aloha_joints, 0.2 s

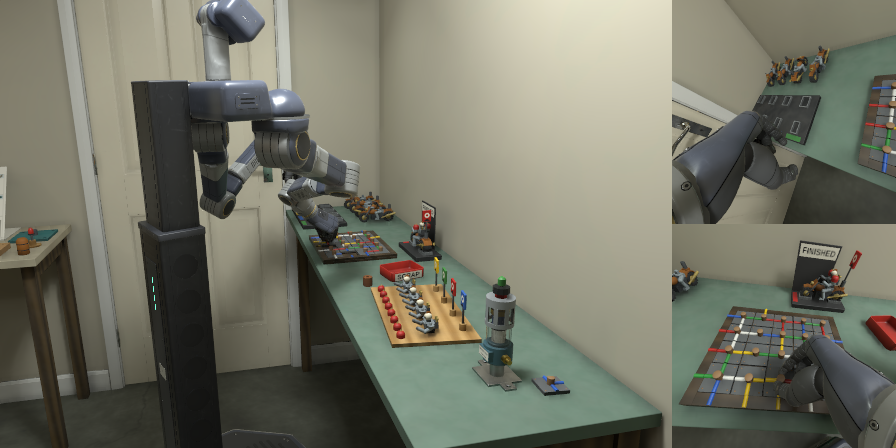R joints -30 66 -93 51 29 -77 146, 486 224 44, 25 41 -88, 78 -63 -7, 2, tips 15 35 124, 16 59 126, 6 45 64, -10 41 57, -22 42 52. L joints 61 41 -35 93 22 -88 7, 503 468 172, 0 0 -100, -91 -42 0, 20, tips 15 -22 125, 15 -72 126, 6 -44 74, -10 -40 66, -21 -40 59. Torso joints 611. Base. Camera -519 -1276 566, 55 79 -25, 82 -58 -2
[1.060, 0.714, -0.617, 1.622, 0.389, -1.533, 0.128, 0.21, 0.015, -0.022, 0.125, 0.015, -0.072, 0.126, 0.006, -0.044, 0.074, -0.010, -0.040, 0.066, -0.021, -0.040, 0.059, -0.524, 1.151, -1.627, 0.898, 0.508, -1.339, 2.550, 0.02, 0.015, 0.035, 0.124, 0.016, 0.059, 0.126, 0.006, 0.045, 0.064, -0.010, 0.041, 0.057, -0.022, 0.042, 0.052, 0.611, 0.000, 0.000, 0.000]

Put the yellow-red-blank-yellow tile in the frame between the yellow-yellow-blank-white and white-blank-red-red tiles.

[1.060, 0.714, -0.617, 1.622, 0.389, -1.533, 0.128, 0.21, 0.015, -0.023, 0.125, 0.015, -0.071, 0.126, 0.007, -0.043, 0.073, -0.010, -0.040, 0.065, -0.022, -0.040, 0.059, -0.525, 1.129, -1.656, 0.905, 0.441, -1.326, 2.619, 0.00, 0.016, 0.042, 0.122, 0.017, 0.052, 0.123, 0.006, 0.045, 0.064, -0.011, 0.042, 0.057, -0.021, 0.041, 0.053, 0.611, 0.000, 0.000, 0.000]
